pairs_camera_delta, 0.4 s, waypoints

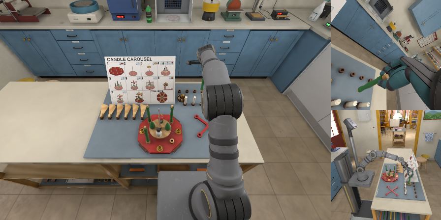R 221 -210 779, 12 57 82, 41 -78 48, 10, tips 13 27 105, 20 50 105, 5 49 106. Base. Head 0 52. Camera 721, 0 -62 -78

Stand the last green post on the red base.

position x=-64 y=+81 z=-61 rotation rx=-2.2 ry=+6.4 rz=+10.4 grip=-10 thumb thumb_x=+1 thumb_y=+11 thumb_z=-3 index index_x=-1 index_y=-4 index_z=-1 middle middle_x=+0 middle_y=-5 middle_z=-2 | base forward=+0 left=+0 turn_left=+0.0 | head pan=-0.1 tilt=+0.0
